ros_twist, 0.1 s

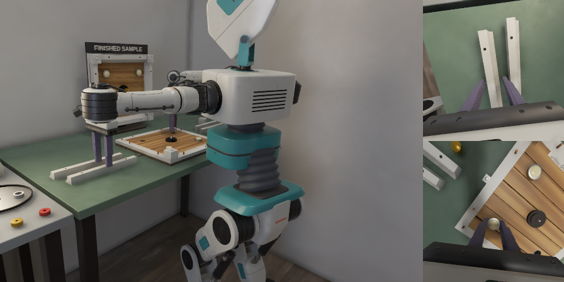R 555 14 56, 0 0 -100, -70 71 0, 36. L 301 459 42, 0 0 -100, 96 28 0, 53. Base. Camera -766 795 476, 75 -59 -30, -60 -80 6

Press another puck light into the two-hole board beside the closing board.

right_twist: {linear: {x: -0.002, y: 0.001, z: -0.044}, angular: {x: -0.02, y: -0.04, z: 0.00}}
right_gripper: {position: 0.026}
left_twist: {linear: {x: 0.000, y: 0.000, z: -0.071}, angular: {x: 0.00, y: 0.00, z: 0.00}}
left_gripper: {position: 0.053}
cmd_vel: {linear: {x: 0.000, y: 0.000}, angular: {z: 0.00}}
